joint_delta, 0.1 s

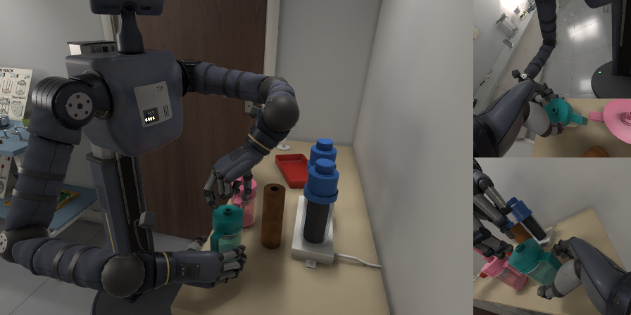R joints -2 32 0 105 96 -58 12, 462 -167 60, -14 93 -34, 99 15 0, 80, tips 15 -1 124, 21 94 125, 4 94 125, -13 95 122, -28 95 107. L joints 87 3 -84 71 118 -80 -66, 456 -121 162, 0 2 -100, 67 74 2, 54, tips 15 -12 125, 23 -81 126, 6 -81 126, -10 -40 66, -21 -39 60. Torso joints 671. Base. Camera 749 -592 524, -46 78 -42, 86 51 1

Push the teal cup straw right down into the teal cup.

R534524516446555444463501i500501500m500500500r500501500l500500501 L525608494638493569635491t500491500i500508500m500494500r500500500l500500500 B500500500
